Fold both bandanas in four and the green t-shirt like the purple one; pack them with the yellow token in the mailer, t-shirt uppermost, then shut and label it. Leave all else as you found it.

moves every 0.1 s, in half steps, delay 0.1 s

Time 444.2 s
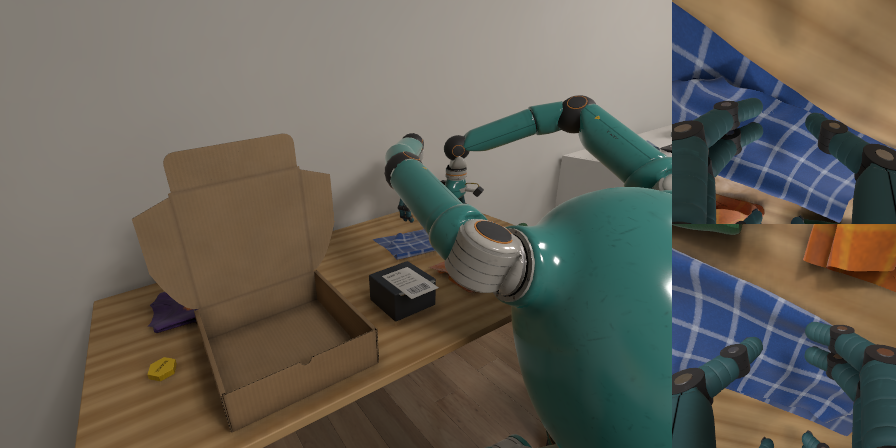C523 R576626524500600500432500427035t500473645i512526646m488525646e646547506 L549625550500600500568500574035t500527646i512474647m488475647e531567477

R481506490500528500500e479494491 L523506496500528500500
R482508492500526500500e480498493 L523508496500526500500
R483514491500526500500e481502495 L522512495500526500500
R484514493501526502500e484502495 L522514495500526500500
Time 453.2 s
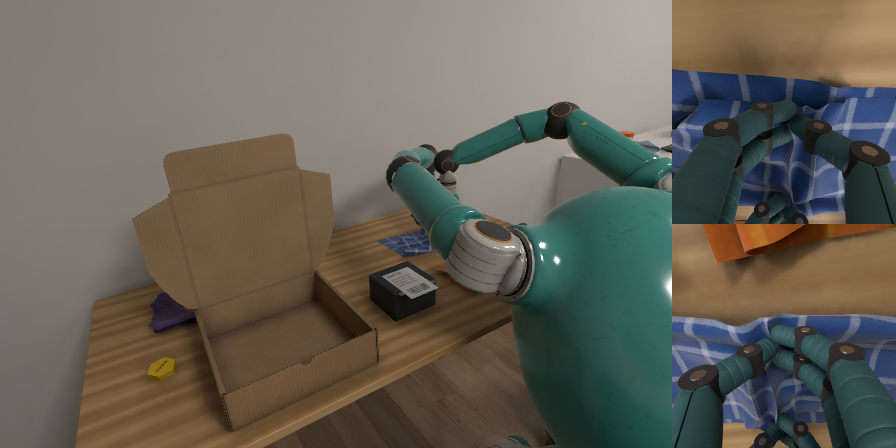C523 R569634521500600500407500464000t500487644i512498644m488497645e637550504 L558633547500600500593500536000t500513643i512502644m488501645e532569478

R500478500 L500480500
R500482500 L500486500497500499500
R498488501 L500490500
L500496500500500500500
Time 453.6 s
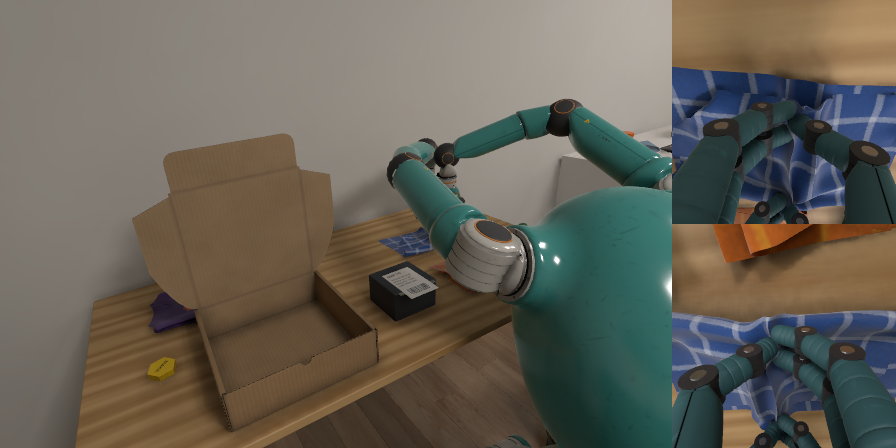C523 R569630521500600499407500464000t500487644i512498644m488497645e638548504 L558629547500600500593500536000t500513643i512502644m488501645e533568477

hold
Ri500485491
hold
hold
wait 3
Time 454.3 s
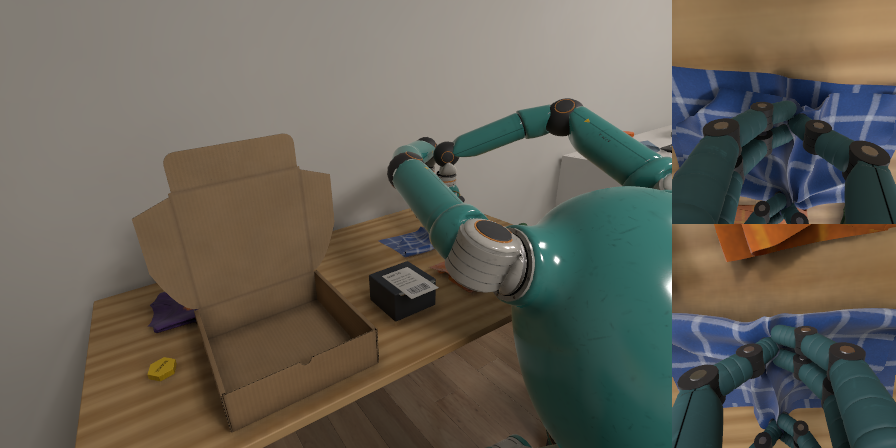C523 R569629521500600499407500464000t500487644i512498644m488497645e638548504 L558628547500600500593500536000t500513643i512502644m488501645e533567477

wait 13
R500504500e495496496 L501504502
R500508500 L501510502
R500514500 L500514500
R500518500 L500516500
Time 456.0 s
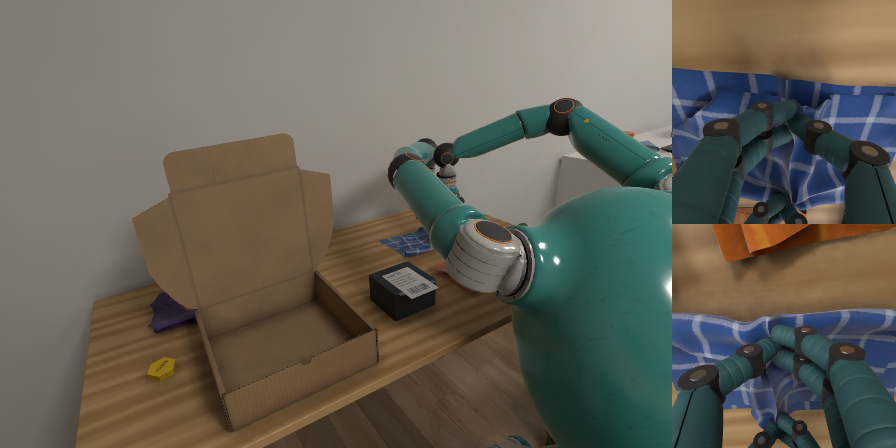C523 R569630521500600500407500464000t500487644i512498644m488497645e637548503 L558630547500600500593500536000t500513643i512502644m488501645e533568478

R502520499 L500518500
R500518500502500499500 L501520502
R500514500 L501516502
R500510500 L500512500
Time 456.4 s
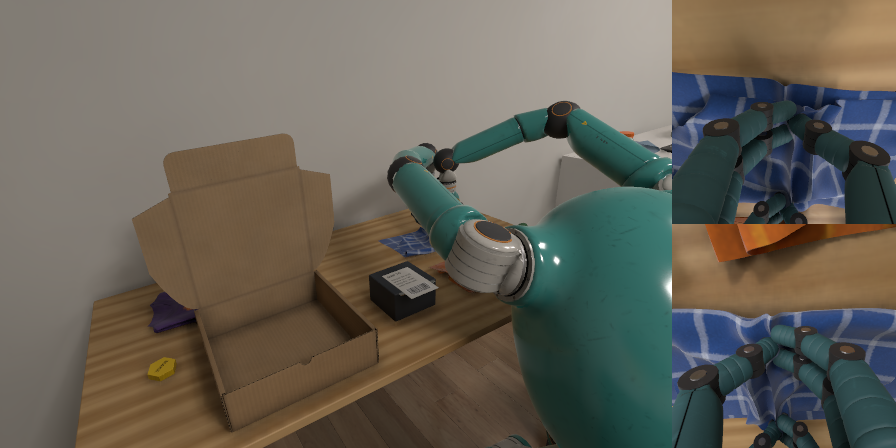C523 R569634521500600500407500464000t500487644i512498644m488497645e637549504 L558634548500600499593500536000t500513643i512502644m488501645e533570478

R500506500 L500506500
hold
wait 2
L500500500503502501500t500480490i500512493m500515492
Lt500493497i500496499m500498498
